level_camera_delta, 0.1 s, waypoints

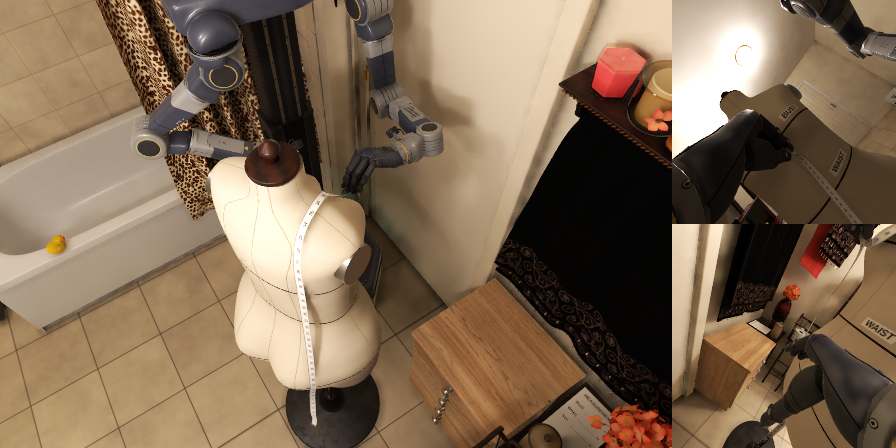R -120 1217 893, 38 92 -11, 63 -35 -69, 96, tips 15 -12 123, 21 106 124, 4 106 125, -13 107 122, -28 104 102. L -31 971 787, -62 55 -56, 61 78 9, 0, tips 12 -44 125, 21 -53 126, 4 -50 127, -12 -47 122, -28 -49 109. Camera 2209, -5 82 57, 100 7 0

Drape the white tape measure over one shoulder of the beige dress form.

R500501500 L500500500500500500507t503514502i501487502m499481503r498481503l496483503
